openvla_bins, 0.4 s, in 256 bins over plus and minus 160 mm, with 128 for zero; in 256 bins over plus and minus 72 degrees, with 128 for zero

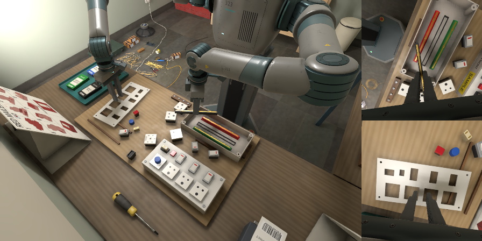R -305 -117 954, 1 63 78, -50 68 -54, 25. L 64 -42 828, 2 62 79, -7 79 -61, 8. Base. Camera 727, -3 -61 -79

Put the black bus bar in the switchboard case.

129 128 128 128 128 128 51 177 170 120 129 155 162 1 128 128 128
